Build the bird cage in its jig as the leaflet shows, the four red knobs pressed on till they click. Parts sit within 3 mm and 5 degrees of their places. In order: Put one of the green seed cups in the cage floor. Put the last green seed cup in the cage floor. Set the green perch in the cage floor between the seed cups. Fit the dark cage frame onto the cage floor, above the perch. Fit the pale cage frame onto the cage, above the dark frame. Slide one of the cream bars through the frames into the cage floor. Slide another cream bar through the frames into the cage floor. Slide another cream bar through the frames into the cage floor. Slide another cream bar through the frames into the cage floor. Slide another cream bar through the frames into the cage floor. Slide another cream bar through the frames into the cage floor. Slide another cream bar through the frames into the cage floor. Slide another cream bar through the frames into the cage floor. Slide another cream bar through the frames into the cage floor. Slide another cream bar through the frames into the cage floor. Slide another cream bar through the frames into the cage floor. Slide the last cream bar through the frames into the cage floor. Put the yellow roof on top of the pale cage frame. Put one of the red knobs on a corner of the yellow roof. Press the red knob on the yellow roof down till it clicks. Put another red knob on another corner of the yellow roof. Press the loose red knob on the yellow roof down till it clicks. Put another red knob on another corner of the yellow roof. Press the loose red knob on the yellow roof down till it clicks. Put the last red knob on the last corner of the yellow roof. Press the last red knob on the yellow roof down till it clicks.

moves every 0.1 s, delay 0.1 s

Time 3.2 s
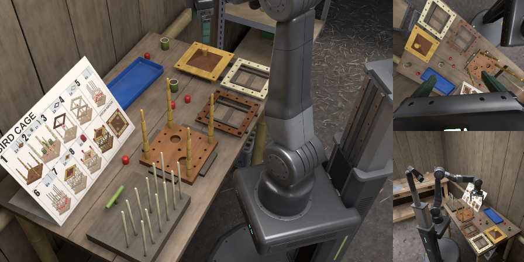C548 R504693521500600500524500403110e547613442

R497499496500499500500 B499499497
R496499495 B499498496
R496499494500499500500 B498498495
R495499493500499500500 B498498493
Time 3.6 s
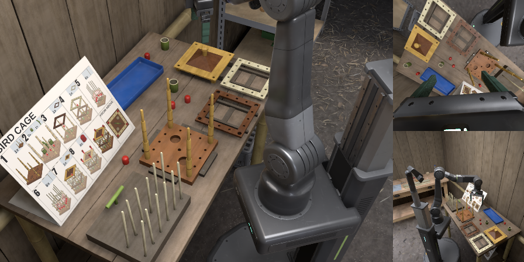C548 R504693521500600500524499403110e547613442

R494499491500498500500 B498498492
R492499490500498500500 B498497491
R491500490500498500500 B497496490
R491500489500498500500 B497496488
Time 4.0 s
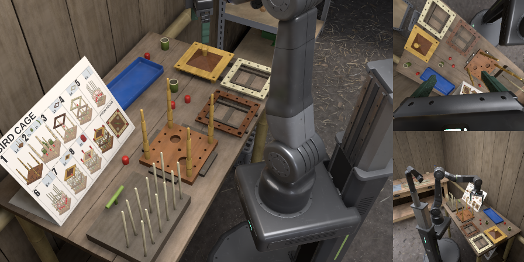C548 R504692521500600500524500403110e549612442

R490499487500497500500 B497496487
R489499486500497501500 B496496486
R488499486500497501500 B496496485
R488499485500497500500 B496495484
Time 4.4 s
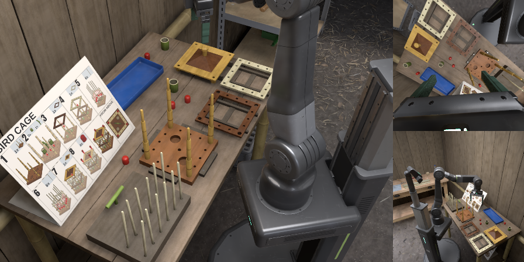C548 R504693521500600500524500403110e550612444

R486499483500496500500 B495494483
R485500483500496500500 B495494482
R485500482500497500500 B495494482
R483499481500496500500 B495494481
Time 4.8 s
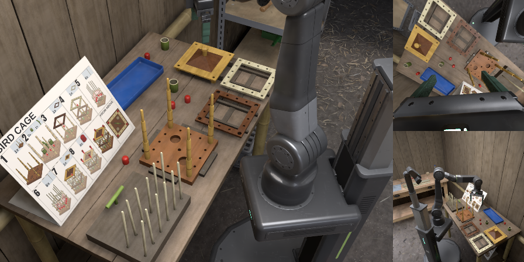C548 R504693521500600500525500403110e553612445

R483499480500496500500 B495494480
R483500480500496500500 B494494479
R483500479500496501500 B494493478
R483499479500495501500 B494493477
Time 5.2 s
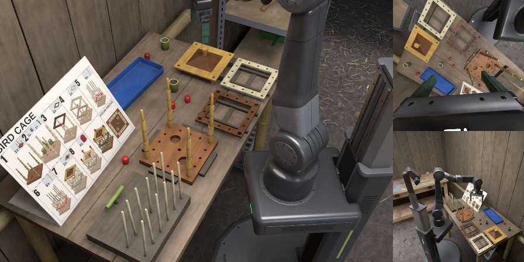C548 R504693520501600500524500403110e555611447

R481499479500495500500 B494493477
R481499478500495500500 B494493477
R481499477500495500500 B494492477
R481500477499495500500 B493492476
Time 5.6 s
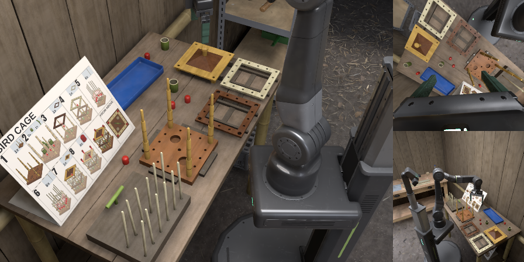C548 R504692520500600500525500403110e559611449

R480500478499495501500 B493493476
R480500477500496501500 B493493475
R480499476500495500500 B494492475
R480499477500495500500 B494492475
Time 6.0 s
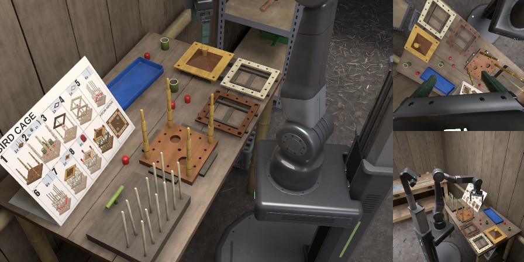C548 R504693520500600500524500403110e562611452

R480499477500495500500 B493492476
R480500477500495501500 B493492476
R481499477500495501500 B493493476
R480499477499495500500 B494493476
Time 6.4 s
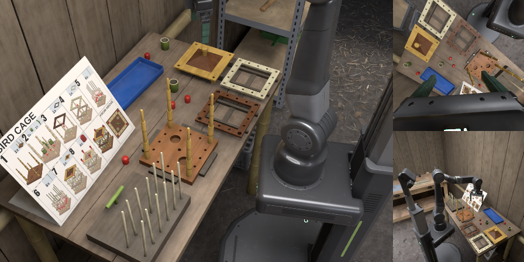C548 R504693520500600500525500403110e566611456

R481500477499495500500 B494493476
R481500479500495500500 B494492476
R481499478500496501500 B494492477
R482499479500496501500 B494493477
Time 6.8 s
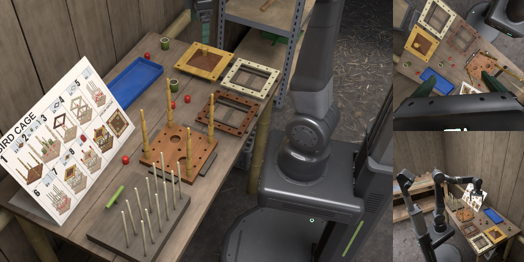C548 R504692520501600500525500403110e569611459

R482500479500495500500 B494494478
R483500480500496500500 B494493479
R483500481500496500500 B494493479
R484500482499496500500 B494494479
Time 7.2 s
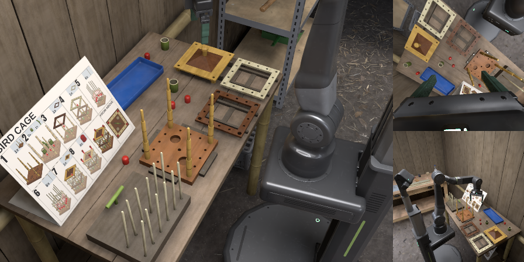C548 R504692520500600500525500403110e572611462

R484499482499496501500 B495494481
R485499482500496501500 B495494482
R486500483500496500500 B495494482
R487500484500497500500 B496495483
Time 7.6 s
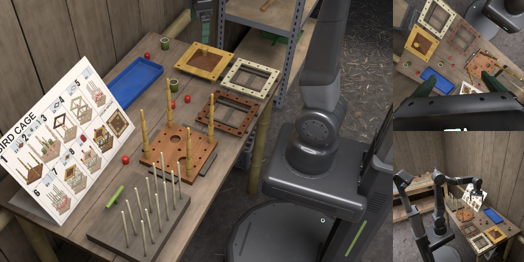C548 R504692520500600500525500403110e574611464

R488500486500497500500 B496495485
R488500487500497500500 B496496486
R490500487500497500500 B496496486
R491499488 B497496487
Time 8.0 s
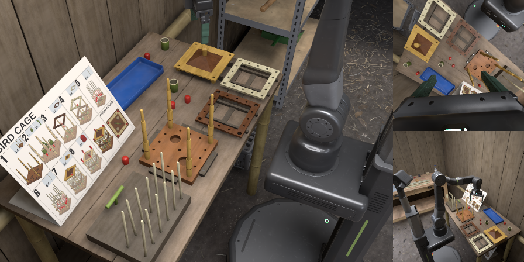C548 R504693520500600500525500403110e575611466

R491499490499498501500 B497496489
R492500491499498501500 B497497490
R493500491500498500500 B498497491
R494499492500498500500 B498498492
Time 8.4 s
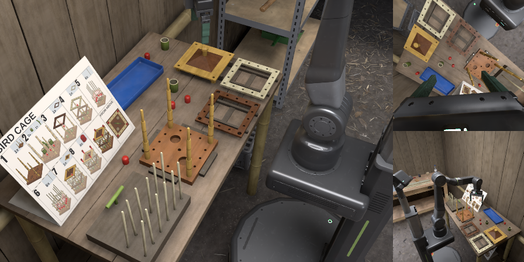C548 R504693520500600500524500403110e577611468

R495499495 B498498493
R497499495500499500500 B499498495
R498500496 B499499496
R498500498 B499499498
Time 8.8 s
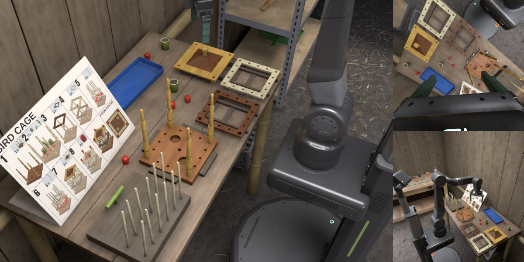C548 R504692520500600500525500403110e577611469

R499500498
hold
hold
R500499500500500500460
R500495500500500500460
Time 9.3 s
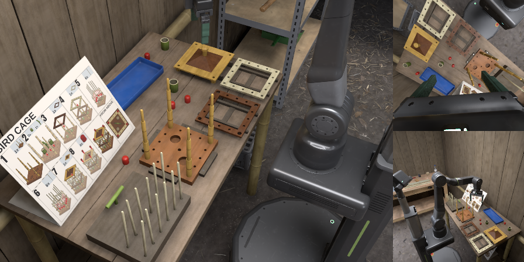C548 R504693520500600500524500403110e577611469

R500491501500500500460
R498495504500500501500
R495504507500500502500
R491517511499499503460
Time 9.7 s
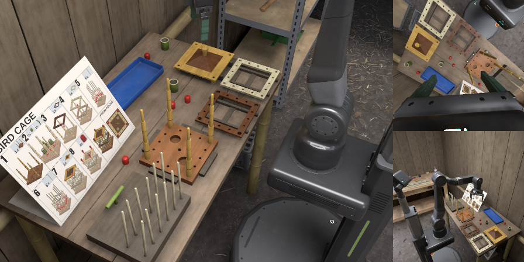C548 R503690521500600500524500403095e577611469

R488528515499499504500
R485537519499499505500
R483542521499498505500
R482544521499498505500
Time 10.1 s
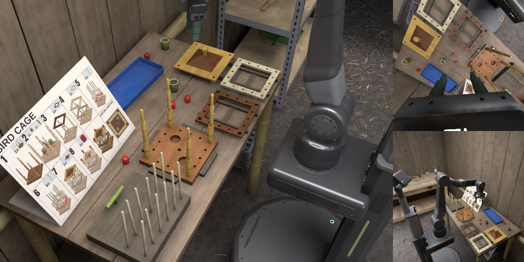C548 R498702527494600498526499403055e570613474

R482544521499499506500
R483544522499499506500
R483545522499499506500
R483545522499498506500
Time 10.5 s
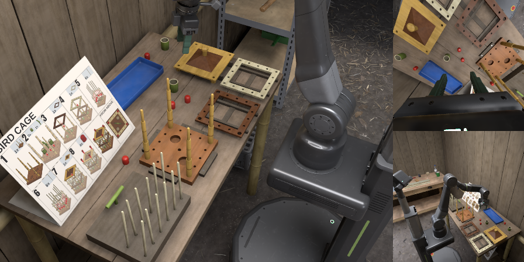C548 R489722537487599495528499404055e557619484

R484544520499498505500
R486546517499499505500
R489547513499500504500
R493543508
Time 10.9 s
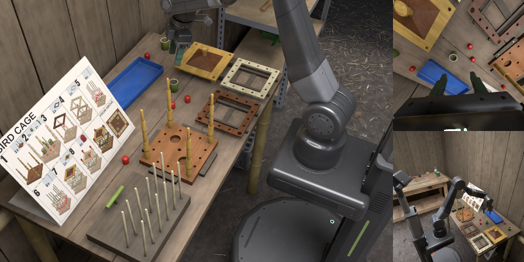C548 R482742546479598493530499405055e545628496

R497537504
R500526501501499501500
R501515499
R501506499
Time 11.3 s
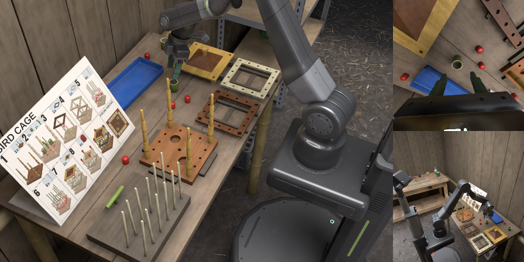C548 R480759549478597492531499405055e537636503

hold
hold
R501499499
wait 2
R501499499
hold
R501498499
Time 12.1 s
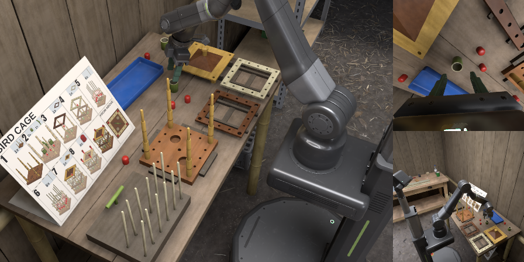C548 R480760548477597493531500405055e536637503

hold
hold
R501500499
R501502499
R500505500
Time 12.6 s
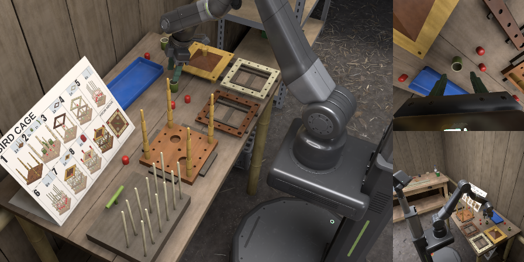C548 R480760548477597493531500405055e536637503

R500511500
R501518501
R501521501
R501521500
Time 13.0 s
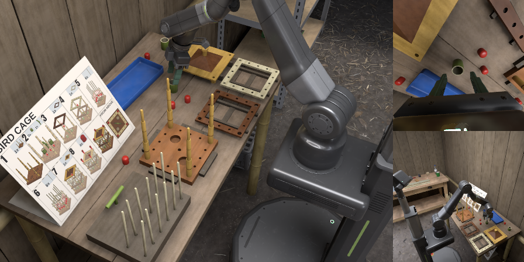C548 R480764549477597492531500405055e534639505

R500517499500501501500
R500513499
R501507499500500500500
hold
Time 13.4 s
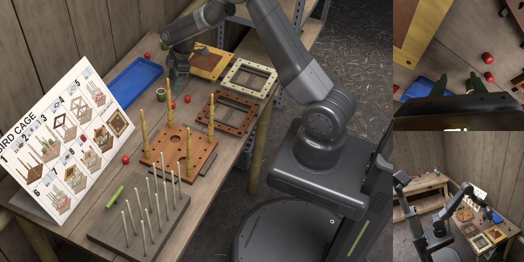C548 R480773549477597492530500405055e531644507

hold
hold
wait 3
R500494499
R500487499
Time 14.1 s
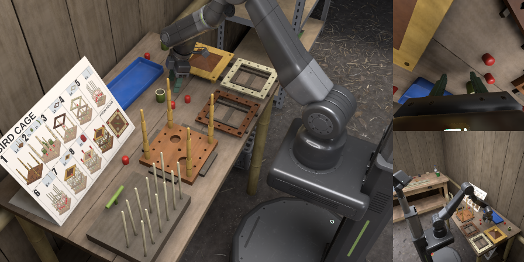C548 R480774549477597492530500405055e530644508

R497477496
R493469491
R486465483
R481466476
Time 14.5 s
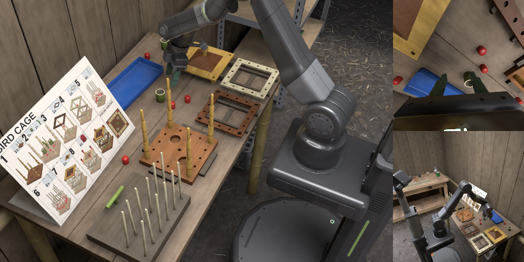C548 R478763546477597492530500405055e533639504

R480474475
R483485478
R488501485
R494513492
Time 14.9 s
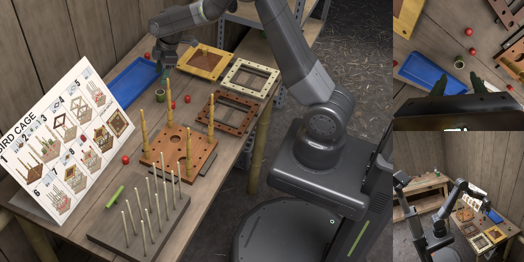C548 R470754536477597493530500405055e535634495

R498516496
R500512499
hold
R501501500
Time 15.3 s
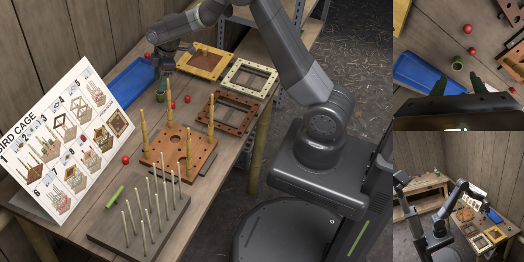C548 R469760535477597492530500405055e531637495

hold
hold
R501503500
R501508500
R501515501
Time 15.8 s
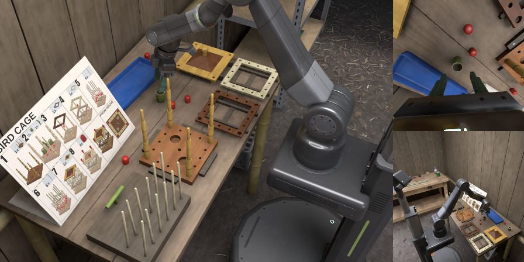C548 R469761535477597492530500405055e531637496

R501520501
R501522500
R501520500
R501515500
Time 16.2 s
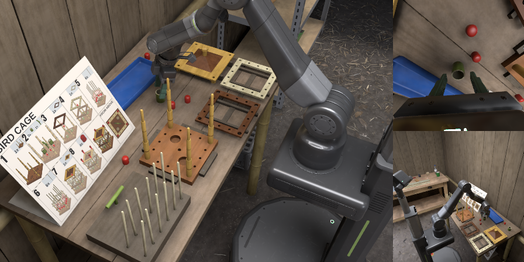C548 R469770536477597492530499405055e527642498

R501509499
R501504499
hold
hold
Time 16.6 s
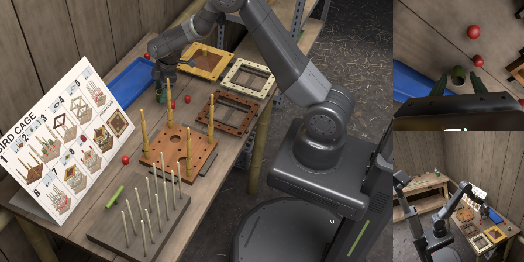C548 R469774536477597492530500405055e525644499

R500499500500500500460
R500499499500500500460
R501500499500500501460
R501499500500500501460
R501499500500500500467
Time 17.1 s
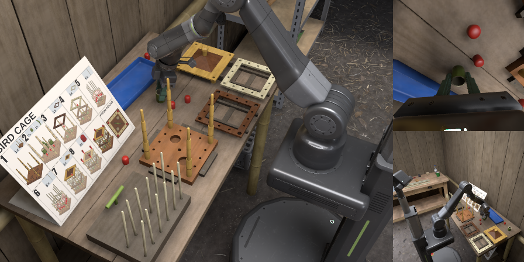C548 R469774536476597492530500405033e525644499

hold
R500499499
R500494499
R501487499500499500500
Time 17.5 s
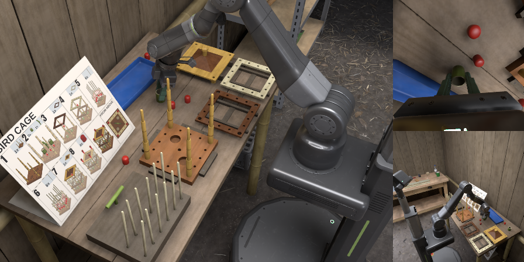C548 R469774536477597492530500405032e525644499

R501475499501497500500
R501465499500495500500
R501455499500493500500
R501449500500492500500
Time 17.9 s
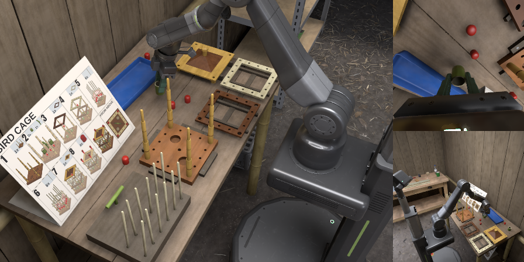C548 R469762535477597491536500407032e529639497

R502446498500491500500
R502447495500491500500
R503448490500491500500
R505450483500490499500
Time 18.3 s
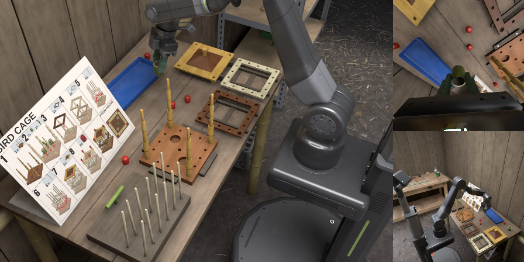C548 R469741535478597489546500411032e539630491

R508454475500490500500
R510459467500490500500
R513466460500490500500
R514473455499490500500
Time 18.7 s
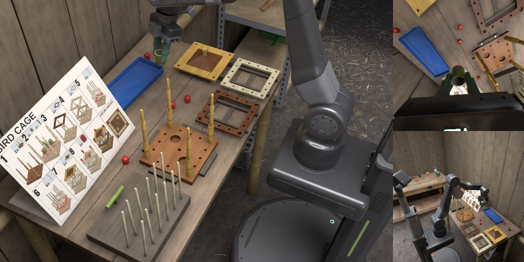C548 R473719522480597486561501420032e550621483

R514480452499491500500
R515484450500492499500
R516486450500492499500
R515486450499491500500
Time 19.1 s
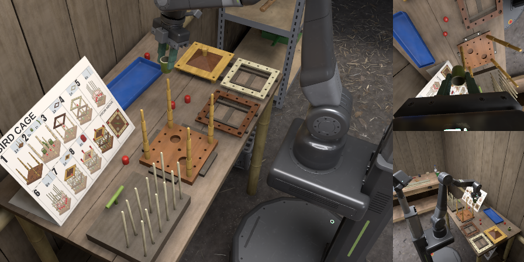C548 R479711501483597484571501429032e562615472

R515487449499491500500
R516490449500491500500
R515497450500491500500
R514507452499489500500
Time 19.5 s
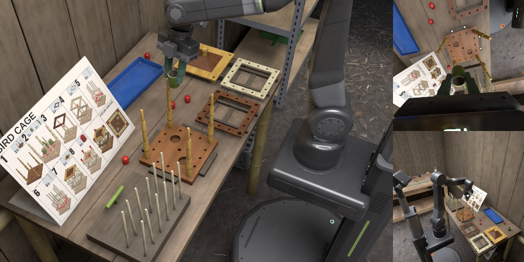C548 R486706479485597482580501440032e574612464

R512521459499488500500
R510534469499488500500
R506544480499489500500
R503550490500490500500
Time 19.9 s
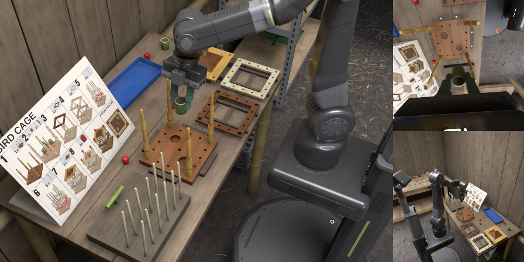C548 R491717462489597479589500455032e576611461

R502553496500491500500
R501553499500492501500
R501552501500492501500
R501551501500492500500
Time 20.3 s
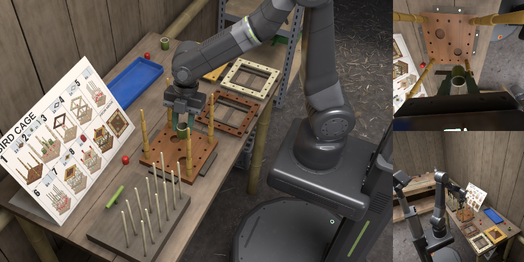C548 R491741461492597477594500467032e561615460

R501546501500493500500
R501538500500494500500
R502526500500496501500
R501515500500497501500
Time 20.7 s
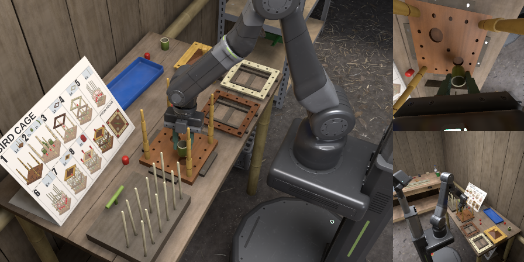C548 R491760461495597476597500477032e543623460

R501506500
hold
hold
hold
hold
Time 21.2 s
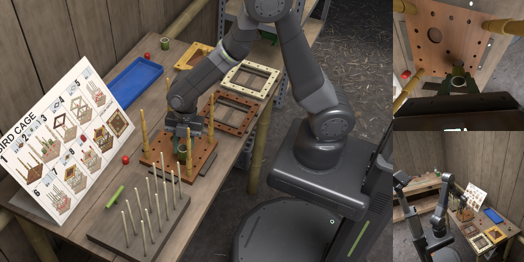C548 R491763461494597476598501479032e539625460

R501499501
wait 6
R501503502
R502507502
R502511502
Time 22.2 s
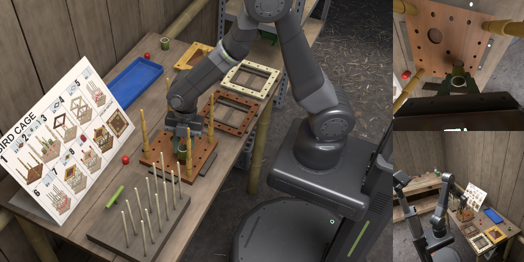C548 R491763461494597476598500479032e539625461

R501512501
R501511500
R501508500
R501507500
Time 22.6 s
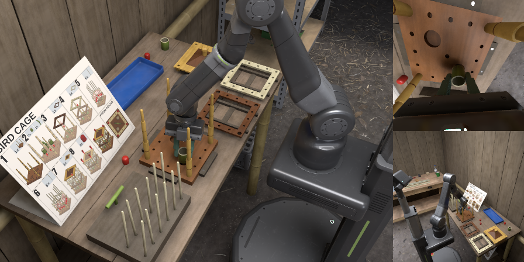C548 R491768461494597476598500479032e534628461

R501507500
R501507501
R501506501
hold
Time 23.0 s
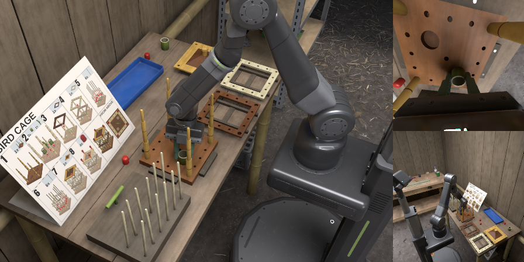C548 R491772461494597476598500479032e531630461

hold
hold
R501500500500500500524
hold
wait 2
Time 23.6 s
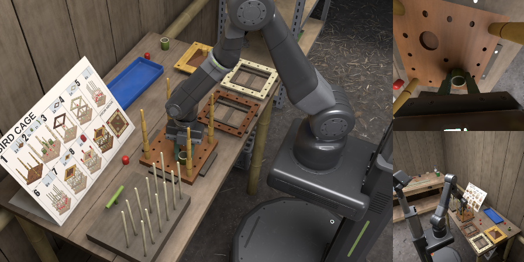C548 R491773462495597476598500479032e531630461

hold
R501499500
R501496500
R501491500
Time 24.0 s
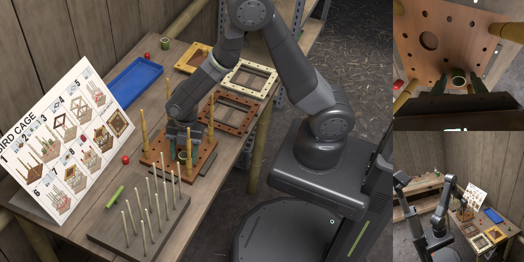C548 R491773462495597476598500479056e530631461

R501482500
R501471500
R501459500
R501451500
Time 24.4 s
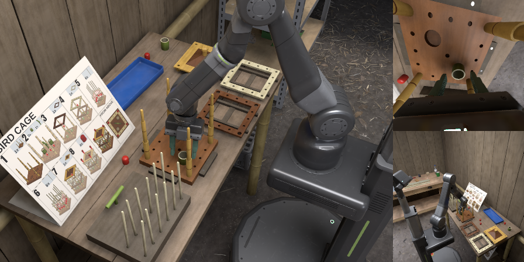C548 R491765461494597476598500479056e537626461

R501447500
R501447500
R501447501
R501446501
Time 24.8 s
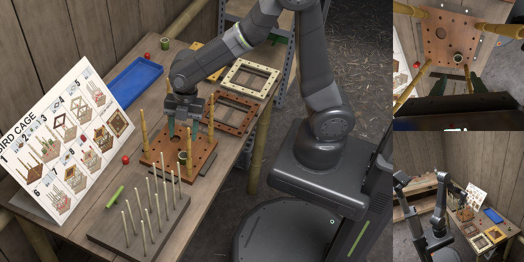C548 R492743461494597476598501479056e556617461

R500447505501500499500
R499450512
R497458522502500499500
R496469533503500499500
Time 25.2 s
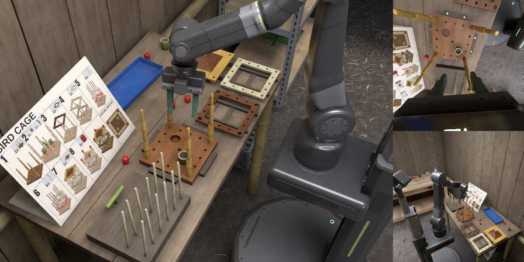C548 R491720464495597477598500479056e571612461

R494483543504500499500
R493497550504500499500
R493507553505500499500
R493513553505500499500
